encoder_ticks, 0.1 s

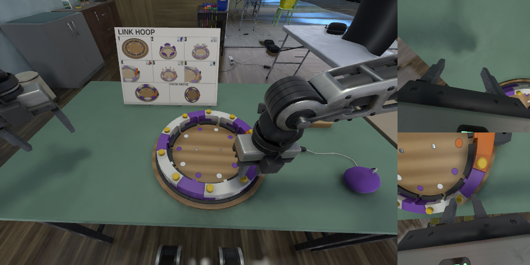R joints 111 40 -114 133 -87 71 83, 306 -120 78, 3 2 -100, 13 -99 -1, 34. L joints 127 82 -122 113 -84 93 73, 361 391 130, 0 0 -100, 69 -72 0, 83. Torso joints 343. Base. Head 2 47. Camera 120 3 416, 68 2 -73, 3 -100 0
3305,2503,755,3566,1057,2855,2990,34,3494,2986,663,3333,1098,3107,2881,83,343,0,0,2048,2067,2583

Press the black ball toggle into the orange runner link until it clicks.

3324,2671,708,3595,985,2819,2747,34,3493,2986,662,3334,1096,3105,2881,83,344,0,0,2048,2066,2583
